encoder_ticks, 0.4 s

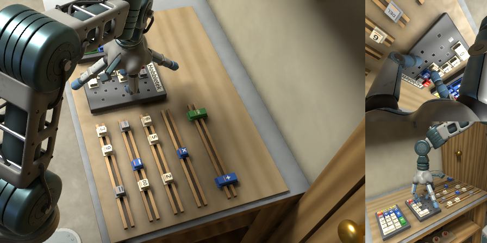R joints 4 -60 18 103 -11 53 -39, 417 347 67, -3 14 -99, -23 96 15, 31, tips 0 -25 157, 124 0 138, 0 26 159, -124 0 139. Torso joints 529. Camera 406 -336 865, 14 56 -82, 99 -10 10
2092,1368,2247,3220,1928,2653,1605,31,0,-25,157,124,0,138,0,26,159,-124,0,139,529

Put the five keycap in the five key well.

2150,1368,2205,3261,1975,2694,1508,30,0,-25,157,124,0,138,0,25,157,-124,0,138,530
